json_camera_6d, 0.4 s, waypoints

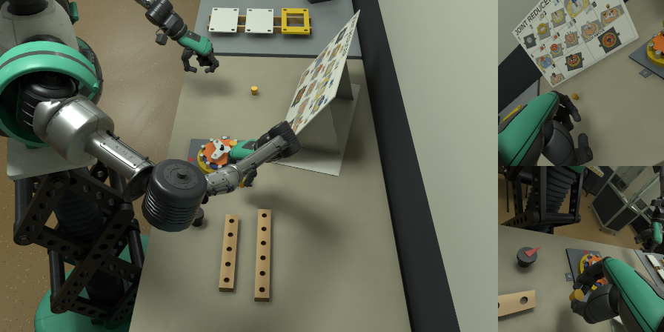R -16 33 1308, -3 69 73, -74 -50 45, 13, tips 15 33 124, 24 62 125, 6 61 126, -10 42 56, -22 41 51. L -144 -280 1599, 1 70 72, -100 -3 3, 11, tips 17 -28 106, 17 -66 108, 6 -44 74, -10 -40 66, -21 -39 59. Base. Camera 1051, 0 -70 -72
{"right": {"position": [-0.016, 0.033, 1.308], "rotation": [-0.673, 0.524, -0.521, -0.739, -0.504, 0.447], "gripper": 0.013, "thumb": [0.015, 0.033, 0.124], "index": [0.024, 0.062, 0.125], "middle": [0.006, 0.061, 0.126], "ring": [-0.010, 0.042, 0.056], "little": [-0.022, 0.041, 0.051]}, "left": {"position": [-0.144, -0.280, 1.599], "rotation": [-0.041, 0.716, -0.697, -0.999, -0.026, 0.033], "gripper": 0.011, "thumb": [0.017, -0.028, 0.106], "index": [0.017, -0.066, 0.108], "middle": [0.006, -0.044, 0.074], "ring": [-0.010, -0.040, 0.066], "little": [-0.021, -0.039, 0.059]}, "base": [0.000, 0.000, 0.000]}

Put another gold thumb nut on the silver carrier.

{"right": {"position": [-0.062, -0.065, 1.377], "rotation": [-0.289, 0.677, -0.676, -0.957, -0.231, 0.177], "gripper": 0.000, "thumb": [0.015, 0.045, 0.121], "index": [0.023, 0.056, 0.124], "middle": [0.006, 0.055, 0.123], "ring": [-0.010, 0.042, 0.057], "little": [-0.021, 0.041, 0.051]}, "left": {"position": [-0.144, -0.280, 1.600], "rotation": [-0.041, 0.715, -0.698, -0.999, -0.026, 0.033], "gripper": 0.011, "thumb": [0.018, -0.028, 0.106], "index": [0.018, -0.066, 0.107], "middle": [0.006, -0.044, 0.074], "ring": [-0.010, -0.040, 0.066], "little": [-0.021, -0.039, 0.059]}, "base": [0.000, 0.000, 0.000]}
